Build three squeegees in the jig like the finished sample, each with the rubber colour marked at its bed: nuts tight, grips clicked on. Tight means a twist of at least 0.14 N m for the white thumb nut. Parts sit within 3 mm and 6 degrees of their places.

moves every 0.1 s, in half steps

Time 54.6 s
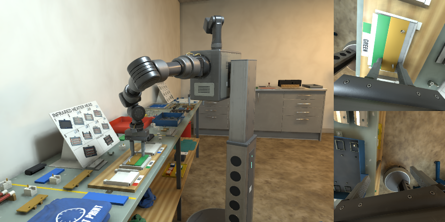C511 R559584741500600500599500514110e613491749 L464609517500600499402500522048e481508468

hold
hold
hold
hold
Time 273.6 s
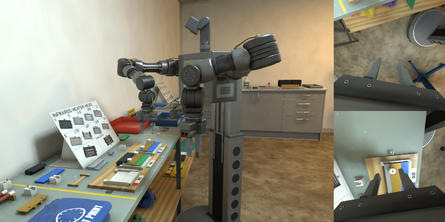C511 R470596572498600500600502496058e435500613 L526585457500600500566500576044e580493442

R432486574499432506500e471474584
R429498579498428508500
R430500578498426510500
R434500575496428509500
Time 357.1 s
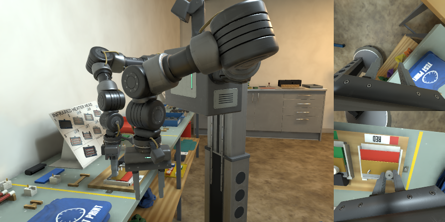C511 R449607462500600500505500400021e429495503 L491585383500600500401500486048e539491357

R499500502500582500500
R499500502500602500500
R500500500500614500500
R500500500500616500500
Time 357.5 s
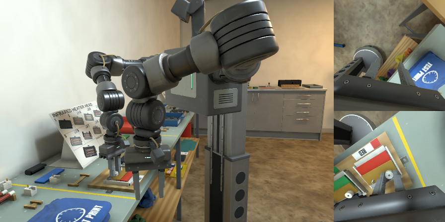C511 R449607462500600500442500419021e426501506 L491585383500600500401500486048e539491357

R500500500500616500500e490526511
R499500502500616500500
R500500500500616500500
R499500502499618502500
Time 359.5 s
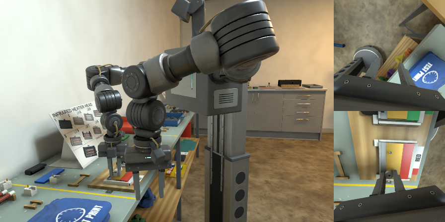C511 R449607462500600500600500494021e423513511 L491585383500600500401500486048e539490357

R498502504500596500500
R498502504500572500515
R498502504500522500508
R498502504500470500500
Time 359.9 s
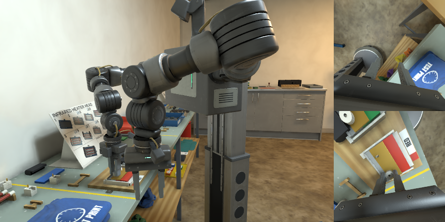C511 R449607462500600500585500448021e423515511 L491585383500600500401500486048e539490357

R498502504502424501500e503476488
R502500501500400500500
R503498499500388500500
R503496499500388500500e506472487
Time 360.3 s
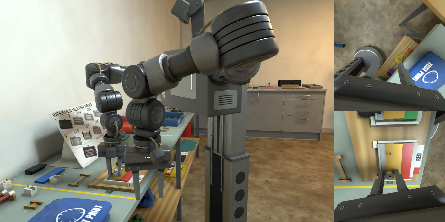C511 R449607462500600500600500509029e423510510 L491585383500600500401500486048e539491357

R502500501500390500500
R499500502500390500500e508470488
R499500502500390500500
R498498499500388500500
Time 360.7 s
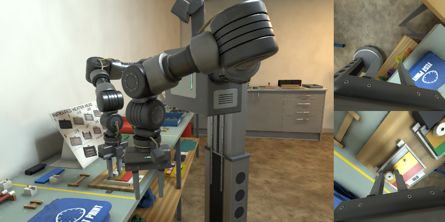C511 R449607462500600500564500577029e425504507 L491585383500600500401500486048e539491357

R500500500500388500500e511468485
R500500500500390500500
R502500501500388500500
R501500503500390500500e504490495
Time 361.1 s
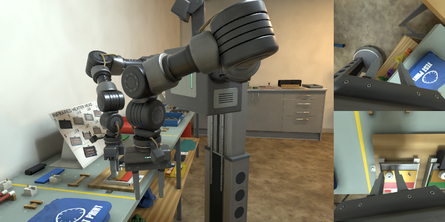C511 R449608462500600500490500600029e427498504 L491585383500600500401500486048e539490357

R499498502500388500500e500496500
R500500500500388500500e500502500
R500500500500390500500e500500500
R500500500500390500500e500500500
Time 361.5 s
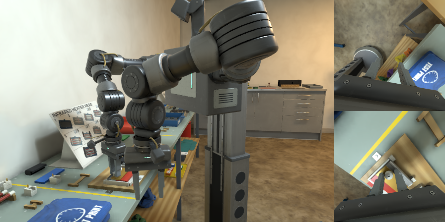C511 R449608462500600500422500562029e428498504 L491585383500600500401500486048e539490357

R500498500500390500500e500498500
R500500500500388500500e500502500
R500500500500388500500
R500500500500388500500e500502500
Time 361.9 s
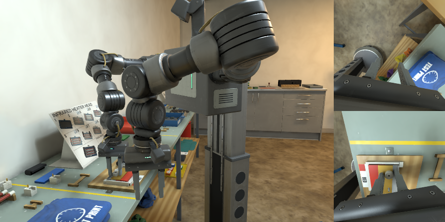C511 R449607462500600500401500489029e428497504 L491585383500600500401500486048e539490357

R500500500500388500500
R500500500500390500500e496502505
R500498500500388500500e496502505
R499500502501388498500e496506505
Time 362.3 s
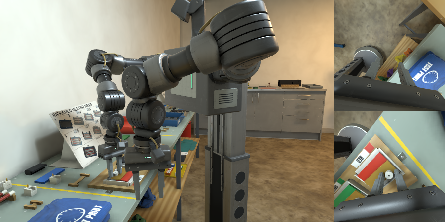C511 R449607462500600500439500421029e428498504 L491585383500600500401500486048e539490357

R500500500500388500500e500502500
R500500500500394500486e500500500
R502500501500424500500
R500500500500460500500
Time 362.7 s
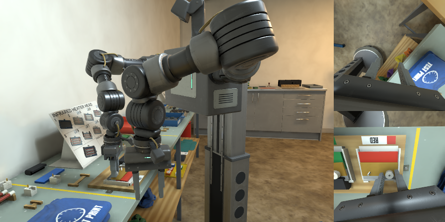C511 R449608462500600500504500400023e428498504 L491585383500600500401500486048e539491357

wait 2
R499500502500500500500
R499500502500500500493
R499500502500500500504
hold
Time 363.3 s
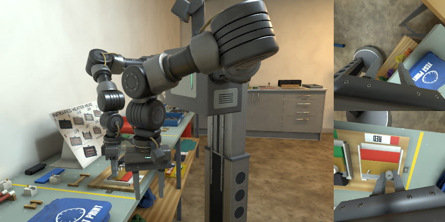C511 R449608462500600500511500401021e428497504 L491585383500600500401500486048e539491357

hold
R499500502500524500500
R499500502500550500500
R499500502500580500500
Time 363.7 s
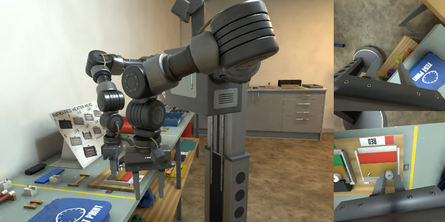C511 R449608462500600500488500401021e427498505 L491585383500600500401500486048e539491357

R499500502500602500500
R499498502500614500500
R500500500500616500500
R500500500500618500500
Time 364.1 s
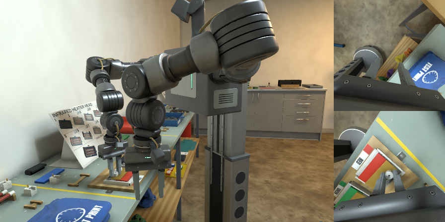C511 R449608462500600500420500440021e425504507 L491585383500600500401500486048e539491357

R500500500500618500500
R500498500500618500500
R497498501500618500500e495524511
R497500501499616502500
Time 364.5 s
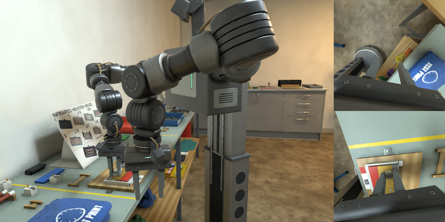C511 R449607462501600500402501519021e423511510 L491585383500600500401500486048e539490357

R497500501499616502500
R497500501501618503500e501508498
R497500501500616500500e501500498
R497500501500618500500e502492496
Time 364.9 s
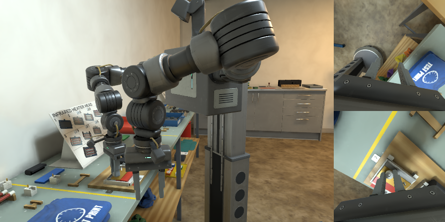C511 R449607462500600500448500586021e423513511 L491585383500600500401500486048e539490357

R496500503500618500500e501498498
R496500503502616501500e502498496
R496500503502616501500e500500500
R496500503501616503500e502496496
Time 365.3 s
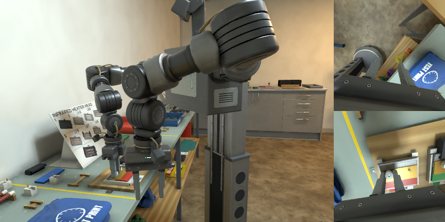C511 R449608462501600500529500596021e423513511 L491585383500600500401500486048e539490357

R496500503501616503500e501496498
R496498503502616501500e500500500
R496498503500618500500e500498500
R496500503500618500500e500498500
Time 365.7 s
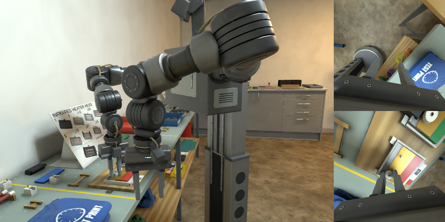C511 R449607462501600500590500543021e423513511 L491585383500600500401500486048e539490357

R496500503502618501500e501494498
R496500503502618501500e500504500
R498500504502614501500e498508504
R498500504500598500500e500500500
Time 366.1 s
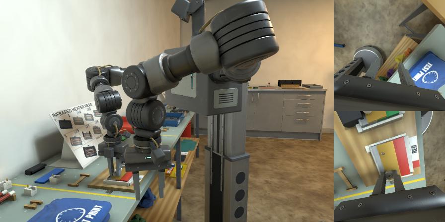C511 R449608462501600500593499464021e423514511 L491585383500600500401500486048e539490357

R498500504500572500515
R498498504502520501508
R498500504502468501500e502484490
R500500500500426500500
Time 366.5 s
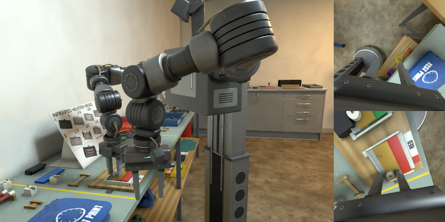C511 R448608462500600500592500460029e423513511 L491585383500600500401500486048e539490357

R503500499500402500500
R503496499500390500500
R502498501500390500500e508468488
R499500502500390500500
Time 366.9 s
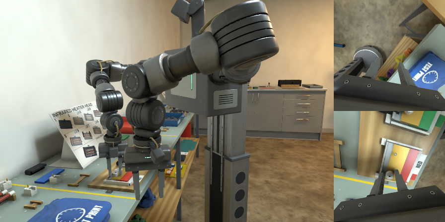C511 R449607462500600500594500535029e424508509 L491585383500600500401500486048e539491357

R500500500500390500500
R500500500500390500500e509470486
R500498500500390500500
R500498500500390500500
